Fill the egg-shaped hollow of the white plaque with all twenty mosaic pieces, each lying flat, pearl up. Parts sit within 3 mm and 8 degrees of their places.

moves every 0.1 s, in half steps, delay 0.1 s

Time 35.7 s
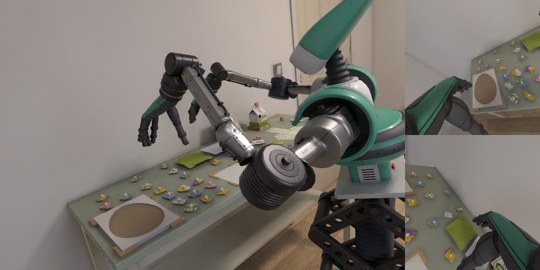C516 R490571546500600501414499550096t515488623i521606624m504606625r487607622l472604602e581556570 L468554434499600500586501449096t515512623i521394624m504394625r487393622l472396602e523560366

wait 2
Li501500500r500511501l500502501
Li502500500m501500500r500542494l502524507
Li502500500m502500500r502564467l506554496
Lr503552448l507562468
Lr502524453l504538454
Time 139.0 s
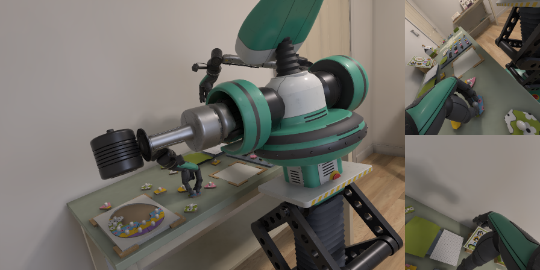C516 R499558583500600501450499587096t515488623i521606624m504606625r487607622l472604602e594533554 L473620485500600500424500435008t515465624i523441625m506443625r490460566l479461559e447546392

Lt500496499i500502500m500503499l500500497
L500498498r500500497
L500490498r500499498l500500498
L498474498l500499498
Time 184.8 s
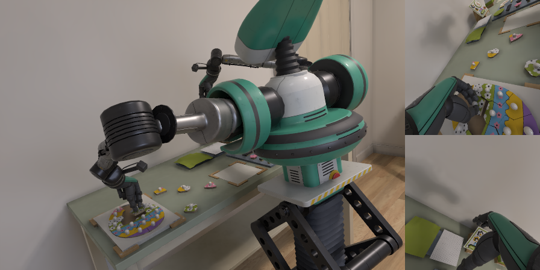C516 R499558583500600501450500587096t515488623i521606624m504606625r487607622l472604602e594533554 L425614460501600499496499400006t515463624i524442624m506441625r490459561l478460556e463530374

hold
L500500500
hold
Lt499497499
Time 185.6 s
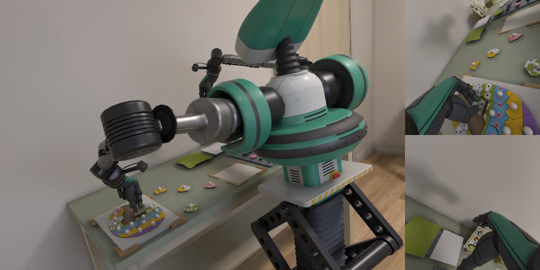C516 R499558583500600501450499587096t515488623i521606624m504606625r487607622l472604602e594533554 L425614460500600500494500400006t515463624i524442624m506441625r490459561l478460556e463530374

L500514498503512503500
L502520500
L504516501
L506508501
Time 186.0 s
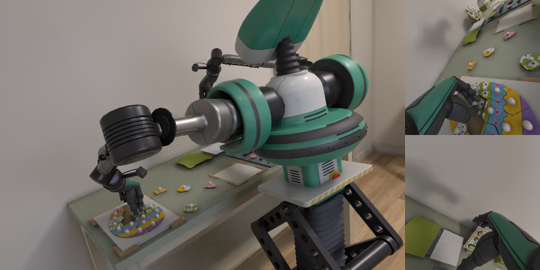C516 R499558583500600501450499587096t515488623i521606624m504606625r487607622l472604602e594533554 L425618460499600502489502401006t515463624i524442624m506441625r490459561l478460556e462532374

L505500503
L504500501t499498500m500502499
Lt500499500m500501500
Lt500501500i500499500m500499500
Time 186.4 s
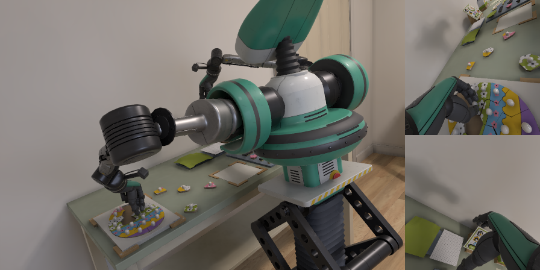C516 R499558583500600501450499587096t515488623i521606624m504606625r487607622l472604602e594533554 L426618460499600502489501401006t515463624i524442624m506441625r490459561l478460556e462532374

Li500498500m500499500
Lt500502500i500497500m500498500
Lt500503500i500497500m500497500
Li500499500
Lt500503500i500501500
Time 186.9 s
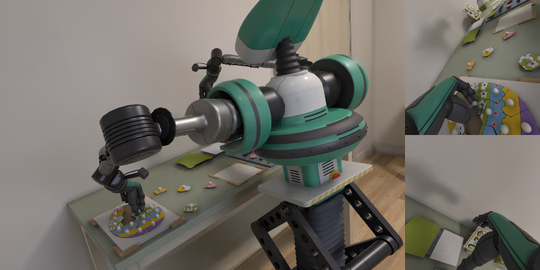C516 R499558583500600501450499587096t515488623i521606624m504606625r487607622l472604602e594533554 L426618460499600502489501401012t515466624i524439624m506438625r490459561l478460556e462532374

L500496500i500501500
L502478502500504500500
L507460506502514500500t500501500i500499500r500500501l500500501
L536450522500542500500t500501500i500498501r500500502l500500502
L569454540500570500500t500501500l500501503
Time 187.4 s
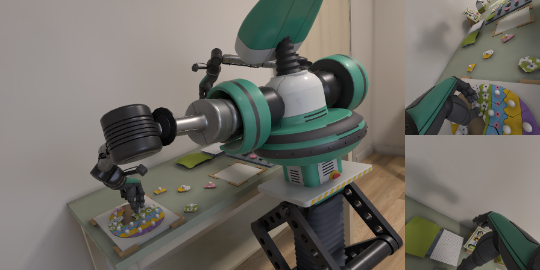C516 R499558583500600501450499587096t515488623i521606624m504606625r487607622l472604602e594533554 L427613461499600502482502402014t515468624i524439624m506437625r490459562l478460556e463532374

L590470555498586502500r500500502
L600488559498590500500t500501500r500500502
L603498562498590500500r500500502l501500501
L603498562498590500500r500500502
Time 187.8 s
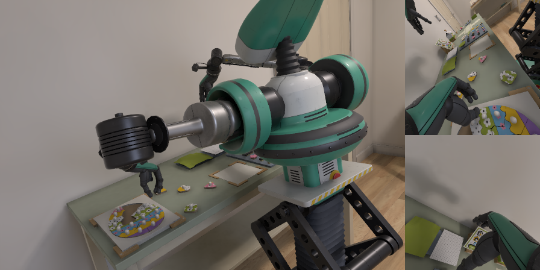C516 R499558583500600501450499587096t515488623i521606624m504606625r487607622l472604602e594533554 L446608472499600501430500429016t515469624i524438625m506437625r490459564l478461559e453539383

L603498562498590500500i500499500
L604500560498590498500
L604500560498588498500
L602498559498588500500
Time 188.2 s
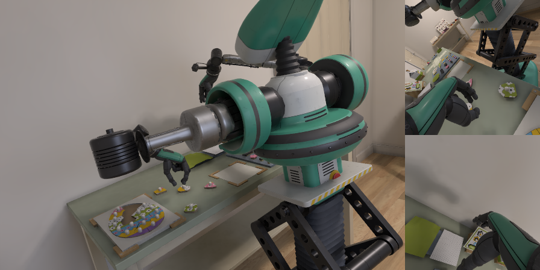C516 R499558583500600501450499587096t515488623i521606624m504606625r487607622l472604602e594533554 L467608484500600501401500485017t515469624i524437625m506437625r490459566l479461559e442551405

L596500558500582500500e480552645
L585502552500574500500e494540636
L562508536500554500500e503526599
L536512520500534500500
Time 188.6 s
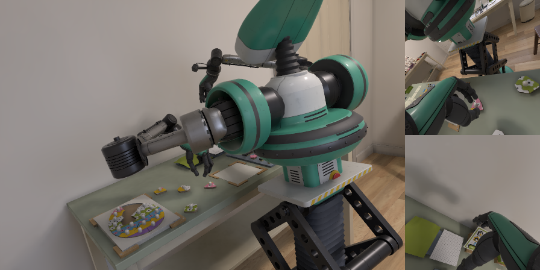C516 R499558583500600501450499587096t515488623i521606624m504606625r487607622l472604602e594533554 L485608495500600500408500540017t515469624i524437625m506437625r490459566l479461559e440560432

L515510505500516498500
hold
hold
L500498500
